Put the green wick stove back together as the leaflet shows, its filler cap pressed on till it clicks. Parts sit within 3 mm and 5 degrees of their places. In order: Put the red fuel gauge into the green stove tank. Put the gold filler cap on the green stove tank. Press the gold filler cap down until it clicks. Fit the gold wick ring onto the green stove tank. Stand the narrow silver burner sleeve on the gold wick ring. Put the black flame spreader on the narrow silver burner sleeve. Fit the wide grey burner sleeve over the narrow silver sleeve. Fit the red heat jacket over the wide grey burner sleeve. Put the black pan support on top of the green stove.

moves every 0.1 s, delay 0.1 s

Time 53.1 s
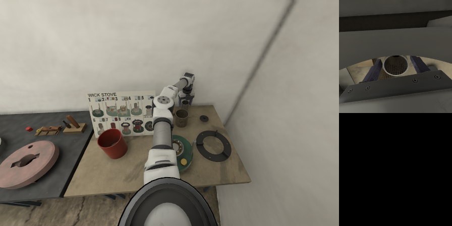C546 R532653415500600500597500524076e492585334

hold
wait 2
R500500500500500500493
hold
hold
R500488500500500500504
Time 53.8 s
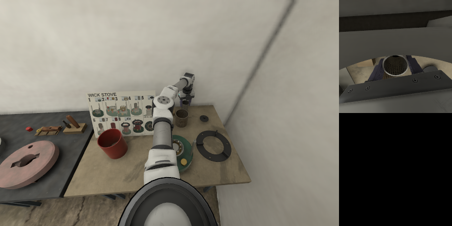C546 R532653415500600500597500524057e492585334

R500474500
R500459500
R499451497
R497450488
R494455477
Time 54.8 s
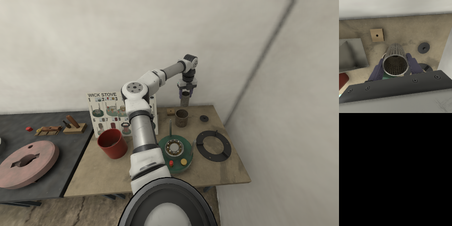C546 R527619396500600501597500524057e467564327

R487476452
R487476452
R488476452
R488476452
R488476452499500499500
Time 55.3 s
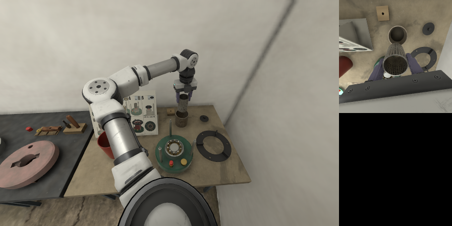C546 R520606370500600501597500524057e448555314

R487476452
R487479452
R488486450
R487494448e476493467
R487506449
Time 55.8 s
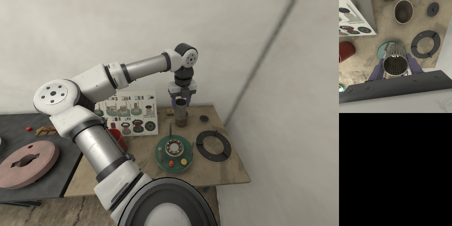C546 R513595345500600500597500524057e435549299

R488517452
R490530461
R493540471
R497547484
R499548494
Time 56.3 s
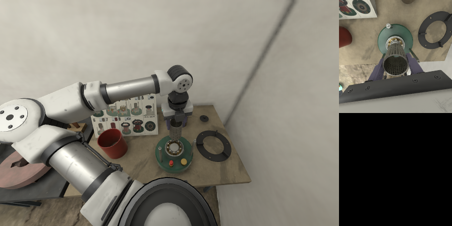C546 R507607322500600500597500524057e423553286

R500539499
R500527499501500500500
R500514499
hold
hold
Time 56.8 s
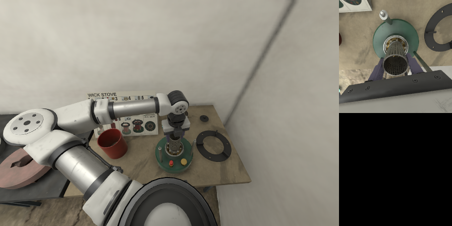C546 R506625320500600500597500524057e422560287

hold
R500500501
R501501502
R501503501
R501504500
R500505500
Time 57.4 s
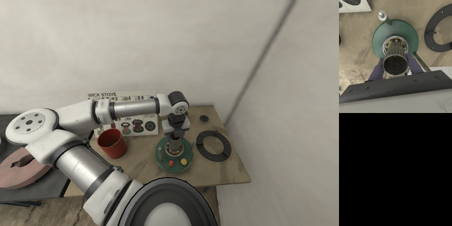C546 R506625321500600500597500524057e422561288

R500505500
R500505500
R500505500
R500505500
R500505500
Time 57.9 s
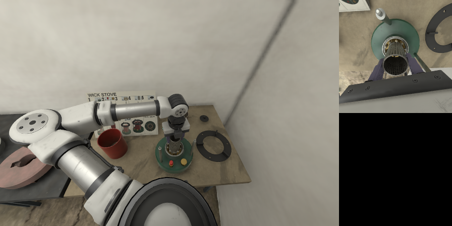C546 R507628321500600500597500524057e422562288

R500505500
R500505500
R500505500
R500505500
R500505500
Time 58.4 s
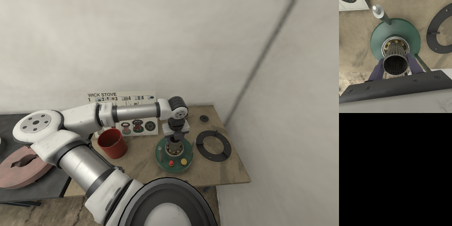C546 R506631321500600500597500524057e422563289

R500505500
R500504500
R500500500
hold
hold
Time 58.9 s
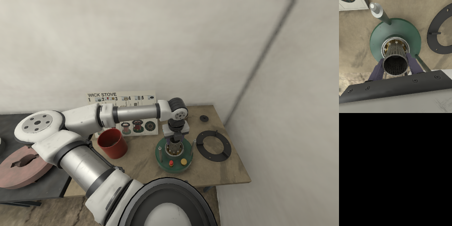C546 R506632321500600500597500524057e422564289

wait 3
R500500500500500500515
hold
R500499500
hold
hold
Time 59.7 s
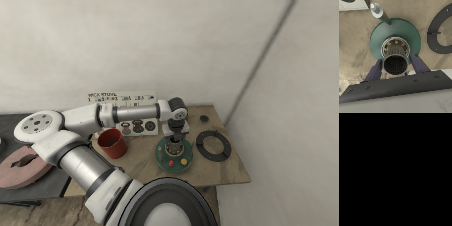C546 R506632321500600500597500524072e422564289

hold
R500487500
R500473500
R502460502
R505453506500500500462
R514455516
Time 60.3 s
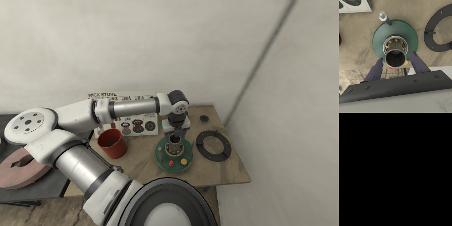C546 R507622321500600500597500524072e422559287

R523465527
R530485536
R533503540
R533516540
R533524539
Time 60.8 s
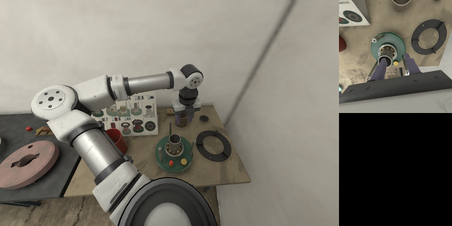C546 R519608336500600500597500524042e435552301

R533528538
R532528539
R532528539
R532528539
R532528538
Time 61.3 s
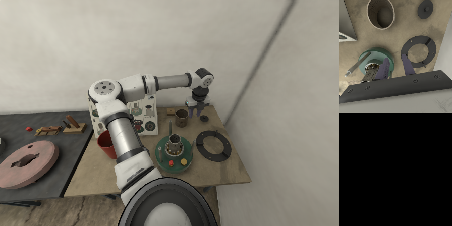C546 R537621356500600500597500524034e453559319

R532528538
R532528538500500500500
R532528539
R532528539
R531530538
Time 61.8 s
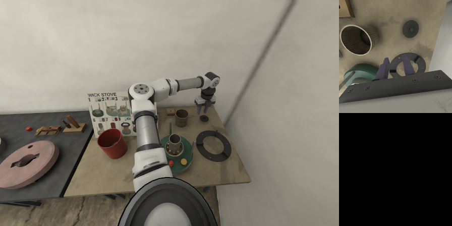C546 R554635376500600499597500524034e476569331

R526535532
R520540525
R511537515
R504529506
R500516502
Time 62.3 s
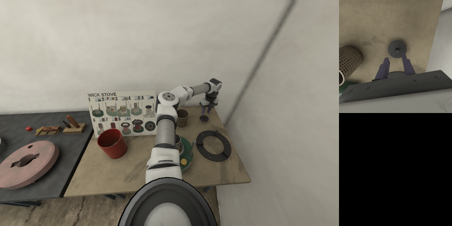C546 R567653391500600499597500524034e497581334

hold
hold
hold
R502509500
R503517500
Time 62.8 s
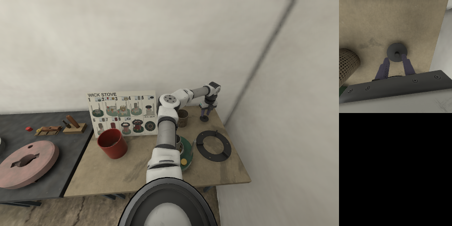C546 R567657391500600500597500524034e497584334

R503519500
R501515500
R500510500
R500506500
R500503500
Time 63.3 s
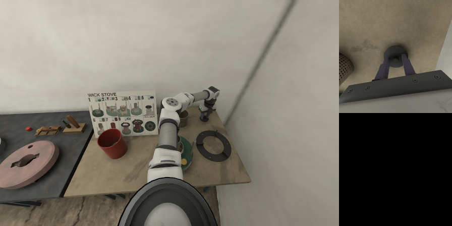C546 R568665391500600500597500524034e500588334

hold
R500500500500500500475
hold
hold
hold
hold
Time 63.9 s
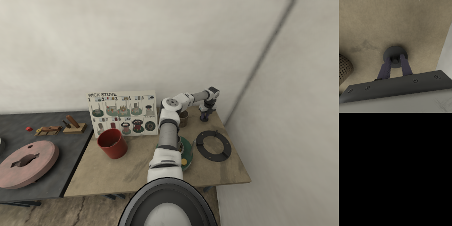C546 R568665391500600500597500524019e500588334

hold
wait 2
R500488500
R498475498
R491463490
R482460480
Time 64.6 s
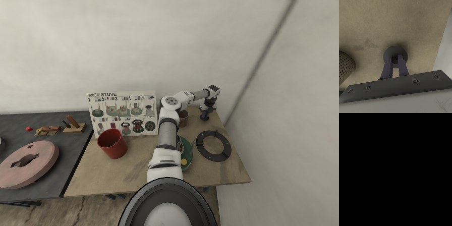C546 R568660391500600500597500524015e498585334

R476461472500500500500
R472465467
R470467465
R470468464
R470468464
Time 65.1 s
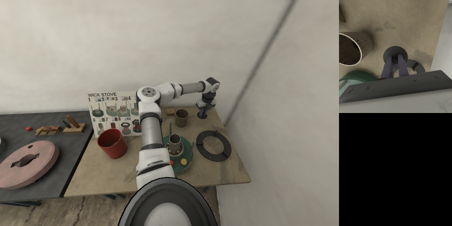C546 R555641377500600501597500524015e476572331

R469468464
R470468464
R470468465
R470468465
R470468464
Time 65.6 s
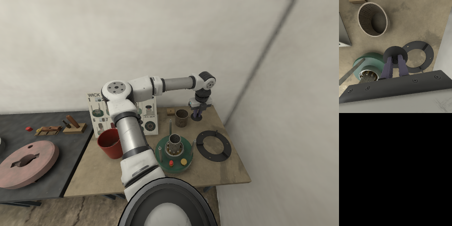C546 R539624358500600501597500524015e455560321

R470468464
R469468465
R469469464
R469472463
R468485462
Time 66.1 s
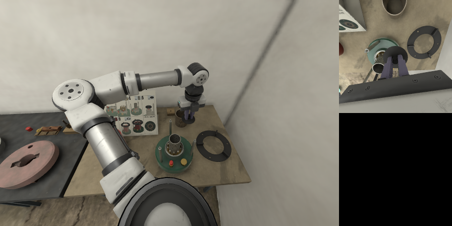C546 R522608339500600501597500524015e438551304

R467502462
R472521468
R479534476
R489534487
R496527495
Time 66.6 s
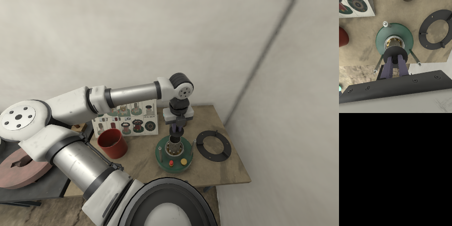C546 R507612322500600500597500524015e423555287

R499515499
hold
hold
hold
R501500500
R502501501
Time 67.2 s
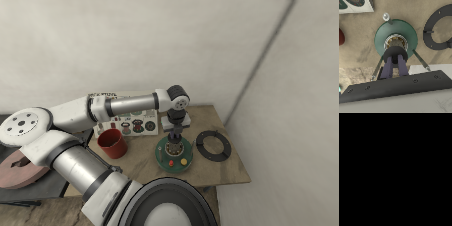C546 R506619320500600500597500524015e422559286

R502503501
R501504500
R500505500
R500505500
R500506500
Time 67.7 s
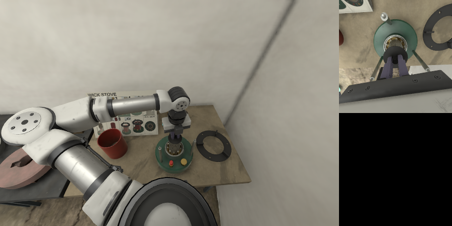C546 R507621320500600500597500524015e422559287

R500506500
R500504500
hold
R500500500
hold
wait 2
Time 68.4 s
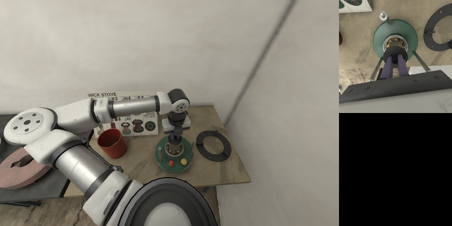C546 R507623320500600500597500524015e422560287

hold
hold
R500500500500500500515
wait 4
R500499500
hold
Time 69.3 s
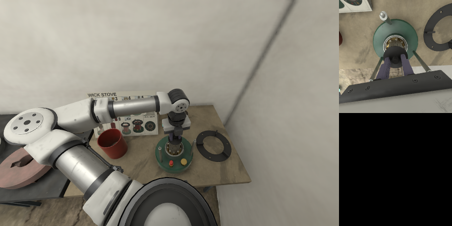C546 R507623320500600500597500524030e422560287

hold
R500498500
R500487500
R500474501500500500540
R502462507500500500540
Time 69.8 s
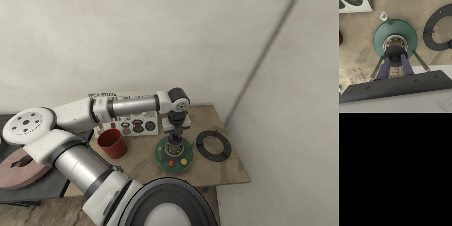C546 R507620320500600500597500524030e422559287

R504456517500500500540
R507464531500500500540
R510478543500500500540
R511498550500500500540
R512514552500500500536
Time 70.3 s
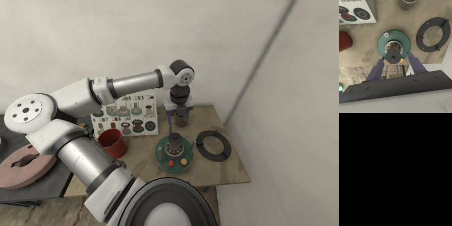C546 R510602333500600500597500524074e428552293

R512523551
R511526550
R511529549
R511532548
R511534546
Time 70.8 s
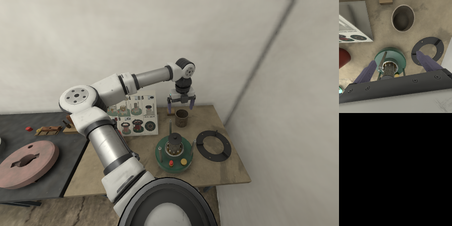C546 R516612359500600499597500524110e440558309

R510536544
R508539539
R507541532
R504537519
R502529507
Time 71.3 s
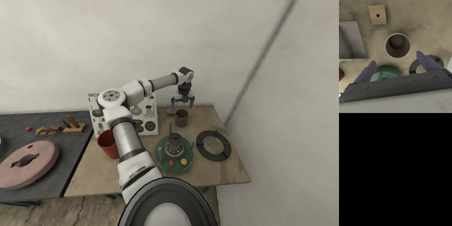C546 R521631381500600499597500524110e453569321

R500517501
hold
hold
hold
R501509500
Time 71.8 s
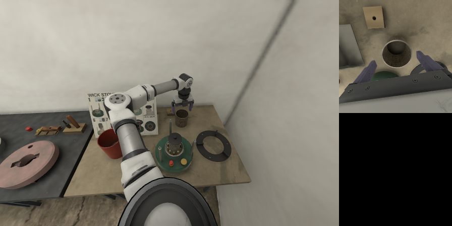C546 R522639383500600500597500524110e454573322

R502518501
R502521501
R502519501
R501516500
R500513500
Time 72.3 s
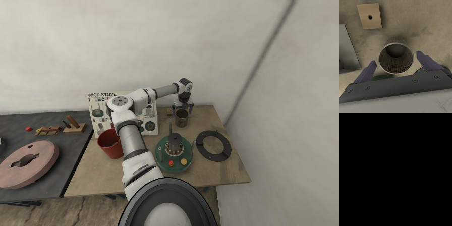C546 R522647383500600500597500524110e455577323

R499508500
R500505500
hold
hold
R500500500500500501476
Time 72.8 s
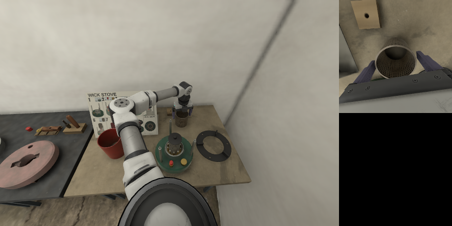C546 R522651383500600500597500524110e455579323

hold
hold
hold
hold
hold
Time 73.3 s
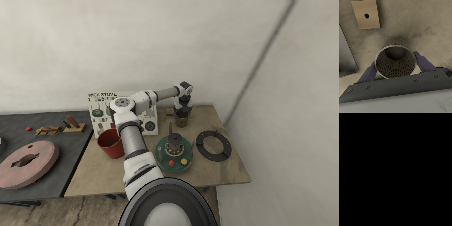C546 R522651383499600500597500524091e455579323

hold
R499500500500500500493
hold
R500500500
hold
R500498500
R500488500
R499475498
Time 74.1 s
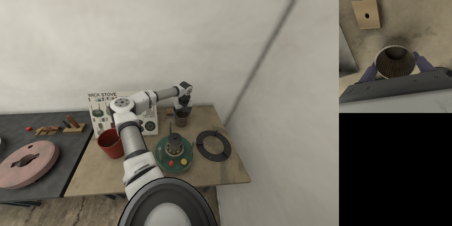C546 R522651383499600500597501524091e455579323

R498461491
R496453484500500500504
R496449480
R495449479
R495449479
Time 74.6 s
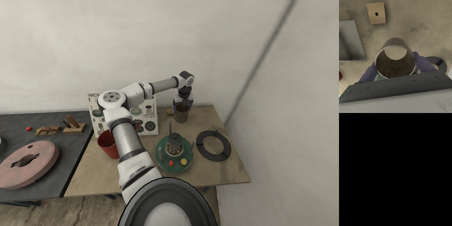C546 R521631377500600501597500524091e450568319

R495449479
R495449479
R494450477
R493455471
R491462464
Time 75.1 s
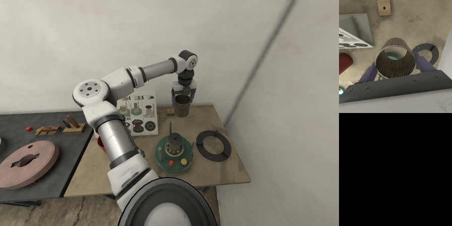C546 R518604366499600501597500524091e445554311

R489468458
R488471455
R488474453499500499500
R488478452
R488491451e479495469
